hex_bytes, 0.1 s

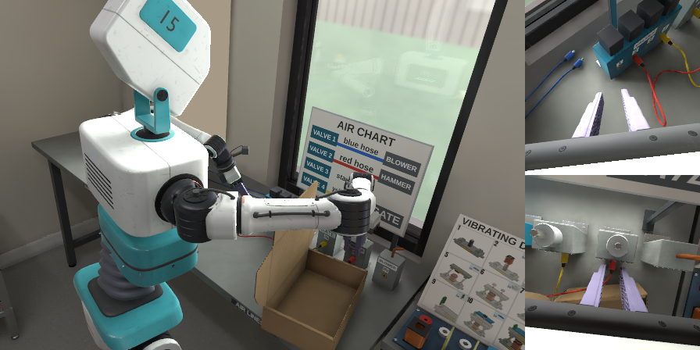R 345 772 1007, 11 98 13, 74 0 -67, 27. L 7 776 1269, 48 86 14, 29 0 -96, 36. Base. Camera 1669, 4 47 88, 100 -8 0

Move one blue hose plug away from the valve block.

800800800800800800CA481B72385078F8028C3B84800800800
